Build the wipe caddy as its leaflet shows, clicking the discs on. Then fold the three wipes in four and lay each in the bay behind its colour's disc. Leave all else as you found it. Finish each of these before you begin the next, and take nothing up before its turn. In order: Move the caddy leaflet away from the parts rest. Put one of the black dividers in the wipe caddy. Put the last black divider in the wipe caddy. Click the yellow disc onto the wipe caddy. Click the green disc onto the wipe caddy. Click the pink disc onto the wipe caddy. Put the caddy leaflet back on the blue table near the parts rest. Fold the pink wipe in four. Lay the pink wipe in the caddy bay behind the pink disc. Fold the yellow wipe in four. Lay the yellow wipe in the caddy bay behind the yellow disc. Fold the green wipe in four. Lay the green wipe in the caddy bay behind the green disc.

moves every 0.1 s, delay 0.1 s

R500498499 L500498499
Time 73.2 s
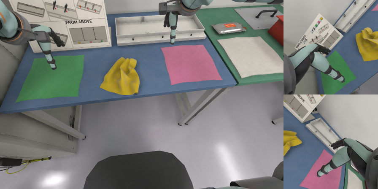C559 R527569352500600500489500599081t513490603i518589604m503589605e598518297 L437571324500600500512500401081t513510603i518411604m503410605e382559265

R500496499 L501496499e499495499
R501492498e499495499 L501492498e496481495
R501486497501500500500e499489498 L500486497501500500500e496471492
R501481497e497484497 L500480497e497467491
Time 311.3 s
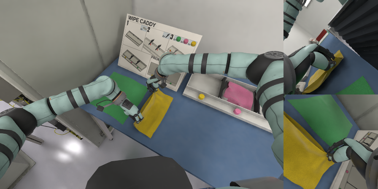C554 R518637348530594483418534546000t515543601i520552605m504535602e582561312 L495636307529594483418534547000t514465602i520452605m505453605e410591281

R486508507499500497500 L486509507499500497500
R492504503 L493504503
L499500500
hold
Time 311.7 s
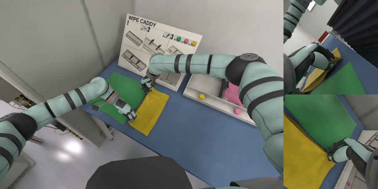C554 R513640351533593482419538545000t514543601i520552605m504535602e576564313 L490640310533593482420538546000t514465602i520452605m505453605e410592279

hold
L500499499
hold
R501498499
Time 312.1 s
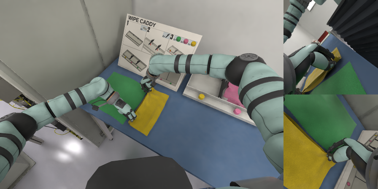C554 R513640351533593482419537545000t514543601i520552605m504535602e576564313 L490640310533593482419537546000t514465602i520452605m505453605e410592279

R502498500 L501499499
hold
R501499499
hold
hold
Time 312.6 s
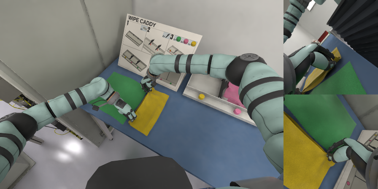C554 R514640351533593482419537545000t514543601i520552605m504535602e577564313 L490640310533593482419537546000t514465602i520452605m505453605e410592279

hold
Rt500502499i499495499m501501501 Lt500493498i499506498m500504498
Rt499489502i500503500m501513503 Lt499505501i500496500m500494500
Rt498474504i500512501m500526505 Lt499519502i500486500m500484500
Rt498469503i500515500m501529504 Lt499523502i500481500m500480500
Rm500519501 Lt499520501i500483500
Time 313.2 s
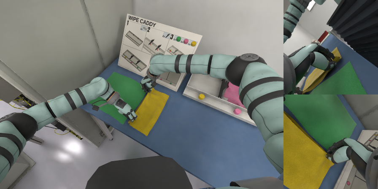C554 R514640351533593482419537545022t513524604i520561606m505555606e577564313 L490640310533593482419537546024t513478604i520442605m505441605e410592279

Rm501512499 Li500491500
Rt500495500i500504500
Ri501504500
Rm500502500 Lt500503500
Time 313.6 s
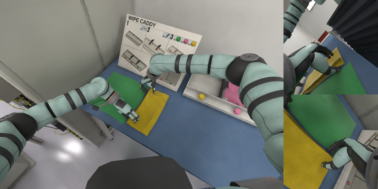C554 R514640351533593482419537545043t513511604i520566605m506567605e576564314 L490640310533593482419537546042t513487604i520433605m505433605e410592280

Ri501504500 Lt500504500
R499499499 Lt500504501
R498499499 L499499500
R496498501m500501500 L496498501t500504501
R494497502i500504501m500502500 L494497503
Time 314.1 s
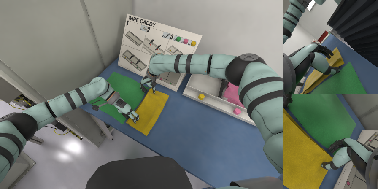C554 R513640352533593482419537545044t513511604i520567605m505567605e575564314 L490640310532593482419537546043t513488605i520433605m505433605e410592280

R493495503m500501500 L493495504t500504500
R492493504 L492493504t500501500
R494488502i500499500 L493488502t500499500
R497482500 L496480501t500498500
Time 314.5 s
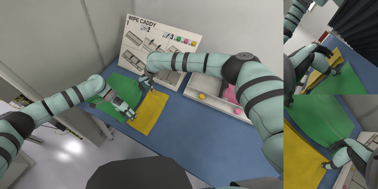C554 R510636353533593482419537545046t513511604i520570606m505568605e573563314 L487636312533593482419537546046t513491605i520433605m505433605e408590280

R500476499500501500500i500497499 L500474502500497501500
R503473498500501500500 L504471504500492504500
R512473495502504502500i500499500 L509475508501486507500
R524477489505510504500 L515484512501480510500
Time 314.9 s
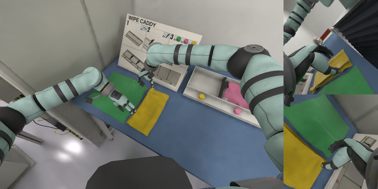C554 R513625352530594483421534551045t513511604i520568605m505568605e578556314 L489625316527595488410530532045t513490605i520433605m505433605e405584281

R534481484507515506500 L520489514501476512500
R539485482507516507500 L521490514502475512500e504477514
R541487481507517508500 L521490515502475511500
R541488481508518508500 L521492515502475511500
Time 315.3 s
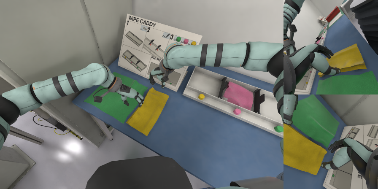C554 R530619345515598489434518573045t513511604i520568606m505568605e600549306 L497622323512599496401512496045t513490605i520433605m505433605e406575288

R540488481508518507500 L523494517502474510500
R539488482507517506500 L524495519501473508500
R539489482506518505500 L526497521501472506500
R540491482504519504500 L529500523501472503500
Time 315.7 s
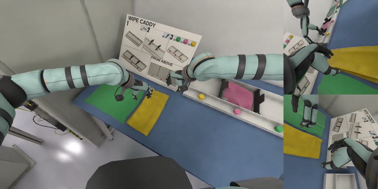C554 R547615338504600497456504590045t513511604i520568606m505568605e618546290 L508621333501600499410501456045t513490605i520433605m505433605e417566296

R540493483503520503500 L530502524501472501500
R539494483503521502500 L529503524501472501500
R536495484501520501500 L528503523501473500500
R532496486500518500500 L526503521501475500500
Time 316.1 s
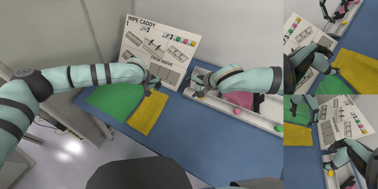C554 R562613332500600500481500598045t513511604i520568606m505568605e627541276 L519623342501600499432500427044t513490605i520433605m505433605e434568300

R525497489500515499500 L521502517501479501500
R517497492500511499500 L514501512501485501500
R509498495500506499500 L508501507501492500500
L503500502501497500500
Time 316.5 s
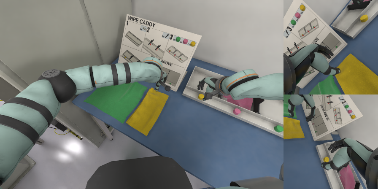C554 R571613329500600501499499600045t513511604i520568606m505568605e629538270 L526624349500600499451499413044t513490605i520433605m505433605e446568300

R499498499 L499499499501499500500
R499498499500500500500
hold
hold
L500498499
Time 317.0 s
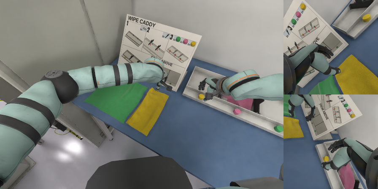C554 R571613329500600501499499600045t513511604i520568606m505568605e630538270 L526624349500600500451500413044t513490605i520433605m505433605e446569300

hold
hold
hold
L498512499
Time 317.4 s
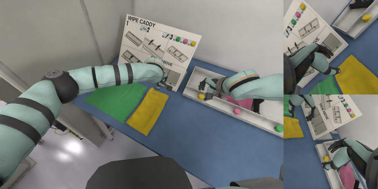C554 R571613329500600500499500600045t513511604i520568606m505568605e629538270 L526625349500600500451500413044t513490605i520433605m505433605e446569300

L498526500
L498532501
L498531500
L498525499
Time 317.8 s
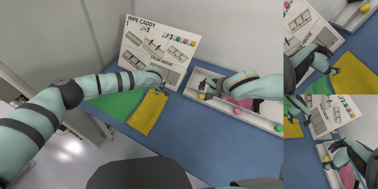C554 R571613329500600500499500600045t513511604i520568606m505568605e629538270 L526637349500600500451499413044t513490605i520433605m505433605e449576298

L499518499
L499508499
hold
hold
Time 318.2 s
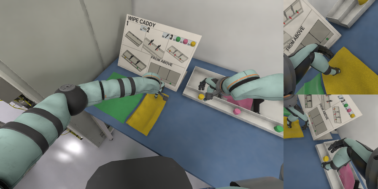C554 R571613329500600501499499600045t513511604i520568606m505568605e629538270 L526643350500600500451500413044t513489605i520433605m505433605e450579296

L499500499
L499501499
L499502499t500499499
L499503499
hold
L499502499
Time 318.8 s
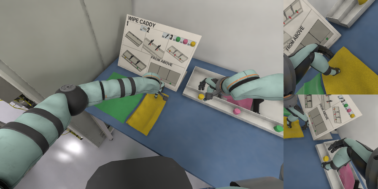C554 R571613329500600501499499600045t513511604i520568606m505568605e629538270 L526643350500600499451499413044t513489604i520433605m505433605e451579297

hold
Lt500499501
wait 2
L499502498t500494500i500506500m500505500
L498502497t500489500i500511500m500511500
L497502497t500488500i500512500m500511500
L497502497t501489500i500512500m500511500
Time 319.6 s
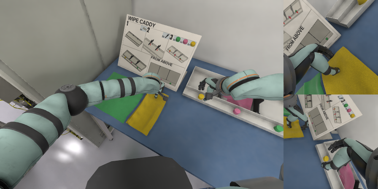C554 R571613329500600501499499600045t513511604i520568606m505568605e630538270 L526643349500600499451499413032t512485605i520441605m505441605e450579297

L497503497t501500500i500509500m500509500
R499499500 L497503497t501488497i499506498m500505498
L497503497t502476493i498511496m499509496
L497502497t503468489i497514494m499512494
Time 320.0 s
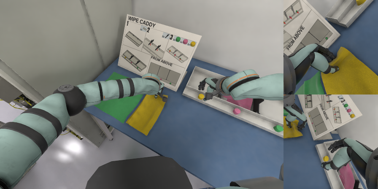C554 R571613329500600501499499600045t513511604i520568606m505568605e629538271 L525643348500600499451499413020t512481604i520449605m505448604e448579297

L497502497t503473490i498511496
L498500496i499508497m500508497
L498501496t503483493i499509497
L498501496t503482492i499511496m500508497
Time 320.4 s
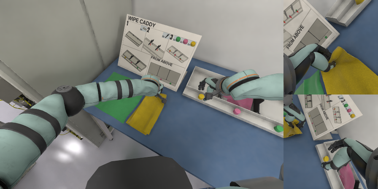C554 R571613329500600500499500600045t513511604i520568606m505568605e629538270 L524643347500600500451500413000t513467601i519454603m505454602e447580296

L497502494m499509497
L497502494t502481491i498513495m499510496
L497503495
L498503496t502481492
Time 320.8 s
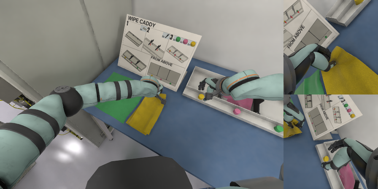C554 R571613329500600501499499600045t513511604i520568606m505568605e629538270 L524643346500600500451501413000t514466601i520453604m506455603e446580296

Lt502483493i497513496m499509497
Lt501485494i497512496m499508497
Lt501487495i497511497
Lt500489496i498510497m499506498
Lt500493498i498508498m499504499
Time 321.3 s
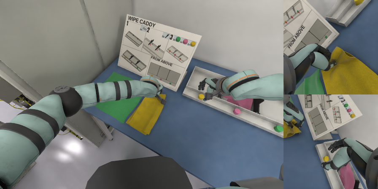C554 R571613329500600501499499600045t513511604i520568606m505568605e629538270 L524643346500600501451501413000t514467603i520454605m506455604e446580296

Lt500495499i499507498m499503499
Lt500497500i499506499m499502500
Lt499499500i500505499
Lt499500500m500501500
Lt499498499i499505498m500503499
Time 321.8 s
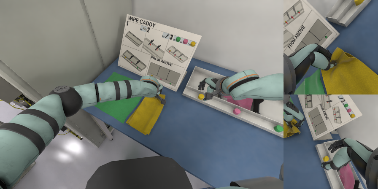C554 R571613329500600501499499600045t513511604i520568606m505568605e630538270 L524643346500600501451501413001t514468604i521454606m506455605e446580296

L499504497t500492497i498508497m500505498
L499503496t501487495i497510496m499507497
L499502496t501486495m499507497
L499500497
L498496497
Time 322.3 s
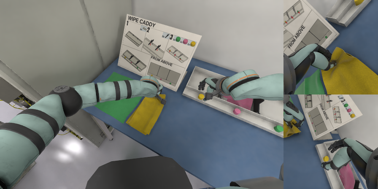C554 R571613329500600500499500600045t513511604i520568606m505568605e629538270 L524643346500600500451500413000t513467603i520454606m505456605e445580296

L498490497
L499483498i498510496
L499479499
L499482499
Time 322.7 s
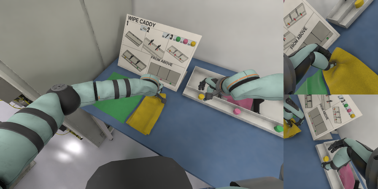C554 R571612329500600501499499600045t513511604i520568606m505568605e630538270 L523638345500600500451500413000t513467603i520455606m505456605e444577297

L500487499
L500493499
L499497499
hold
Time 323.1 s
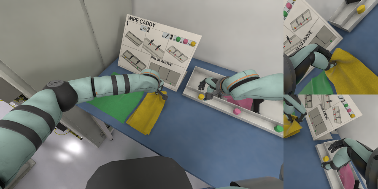C554 R571613329500600500499500600045t513511604i520568606m505568605e629538270 L524634345500600500451500413000t513467603i520455606m505456605e443576298

hold
hold
hold
L499498499
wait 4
L496486494
L492474489
L489471483
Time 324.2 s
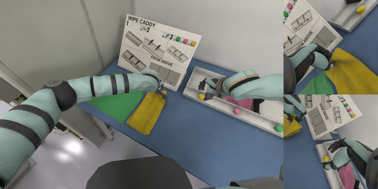C554 R571613329500600500499500600045t513511604i520568606m505568605e629538270 L522630344500600500451500413000t513467603i520455606m505456605e440574299

L486472478e480485504
L484476474
L483482471500500500500
L482489469501500499500
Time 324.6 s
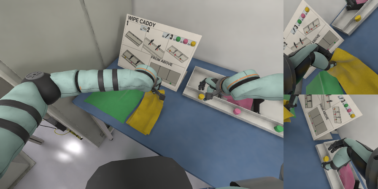C554 R571612329500600500499500600045t513511604i520568606m505568605e630538270 L517619334500600501451501413000t513468604i520455606m505456605e430569299

L481497468502500499500
L482505469503500498500
L483512470504500497500
L484517472505500497500
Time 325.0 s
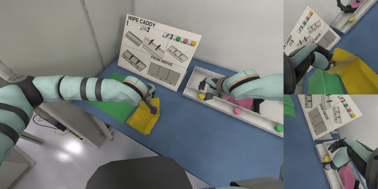C554 R571612329500600500499500600045t513511604i520568606m505568605e630538270 L509619321504600505451507413000t513467604i520455606m505456605e420573295

L485519475506500497500
L487519478505500498500
L489520480504500498500e489518486
L491520484e491514488
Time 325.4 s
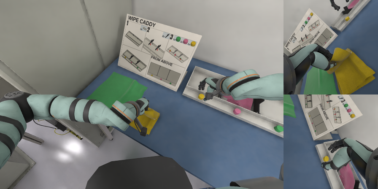C554 R571612329500600500499500600045t513511604i520568606m505568605e630538270 L504628311508599514452516414000t513467603i520455606m505456605e414583288

L493519488e494513489
L495517490500500500500e496511491
L496514492e497508493
L497508496e498504497
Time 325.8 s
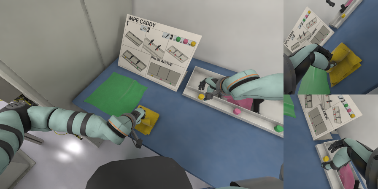C554 R571613329500600500499500600045t513511604i520568606m505568605e630538270 L501637306508599515452517414000t513467603i520455606m505456605e412588284

Le499501499
L499499499
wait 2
L499499498t500493497i499504498m500501498
Lt500504500i500493500m500492500
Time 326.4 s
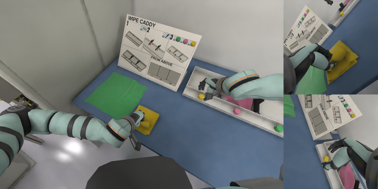C554 R571613329500600500499500600045t513511604i520568606m505568605e630538270 L501638306508599515452517414000t513467603i520455606m505456605e411589284

L498500497t499512501i500489500m500485501
L497500495t499515501i500488499m500485500
L496499493t499512501i500489500m500490501
L494499491t500505500i500494500m500496500
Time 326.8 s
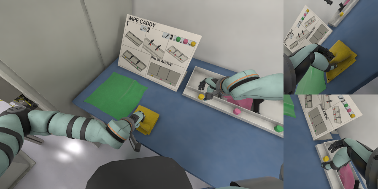C554 R571613329500600500499500600045t513511604i520568606m505568605e630538270 L500639304508599515452517414022t512478604i520445605m506442605e411590282

L493499489
L493499488
L493498487
R497499499 L493496488e494499497
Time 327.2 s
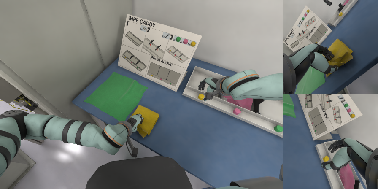C554 R571613329500600500499500600045t513511604i520568606m505568605e630538270 L497639299508599515452517414028t513481604i520440605m506440605e408591280

R487500498500501500500 L495489492e496495501
R475502496500502500500e491510523 L497480497e497492504
R464504495500503500500 L496474501500502500500e495485508
R455504495500504500500 L492472506499504501500
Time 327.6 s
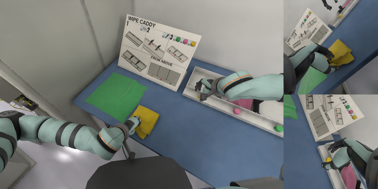C554 R563614328500600500501500600045t513511604i520568606m505568605e626543280 L496633298508599515451517414028t513481604i520440605m506440605e406587281

R451505494500504500500 L485475516496510504500
R450506493500504500500 L478478526494515505500
R450506493500504500500 L475479531493518505500
R451505493500503499500e453519539 L473481532494519505500
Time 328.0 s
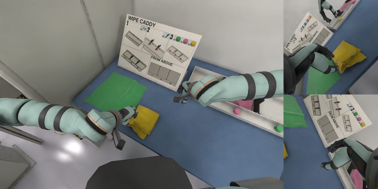C554 R542617325500600500507500600045t513511604i520568606m505568605e610554298 L488623305504600507436508423028t513481604i520440605m506440605e396565285

R452505493500503500500e449515534 L472482533495520504500
R452505493501504500500 L473482532496521503500
R456504494501504500500 L475484529498519501500
R462504494500503500500 L478487525500516500500
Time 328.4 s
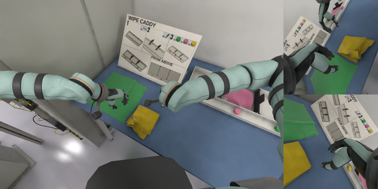C554 R521620323501600500513500599045t513511604i520568606m505568605e587560311 L477616319499600500416499446028t513481604i520440605m506440605e392544283

R472503495500502500500 L483490518501512500500
R482501497500501501500 L489493511500509500500
R491499497500501501500 L496496505500505500500
L500498500
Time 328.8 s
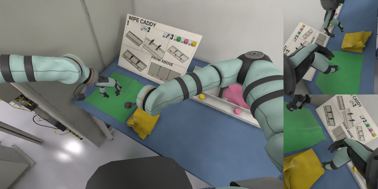C554 R510621321501600500516500599045t513511604i520568606m505568605e577562314 L470612327500600500408500461028t513481604i520440605m506440605e392541282

R501499499
hold
hold
hold
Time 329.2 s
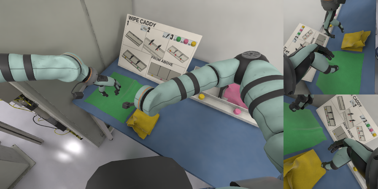C554 R510621321500600500516500599045t513511604i520568606m505568605e577562314 L470612326500600500408500461028t513481604i520440605m506440605e391541281

R501498499 L501499499
R502498499 L502499499
hold
R501499499
hold
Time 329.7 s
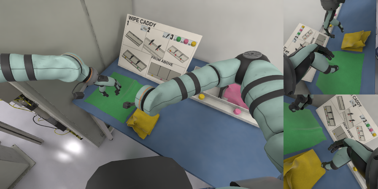C554 R510621321500600500516500599045t513511604i520568606m505568605e577562314 L470612327500600500408500461028t513481604i520440605m506440605e391541282

hold
R501508499
R501519499
R501528499
R501532499
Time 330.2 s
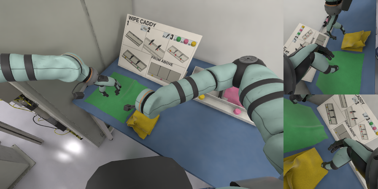C554 R511631321501600500517500599045t513511604i520568606m505568605e577568312 L470612327500600500408500461028t513481604i520440605m506440605e391541282

R501529499
R501523499
R501517498
R501511499
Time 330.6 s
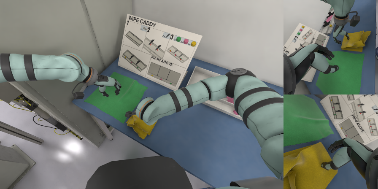C554 R511641321501600500516500599045t513511604i520568606m505568605e577575310 L470612327500600500408500461028t513481604i520440605m506440605e391541282

R501505499
hold
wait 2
R501501499
hold
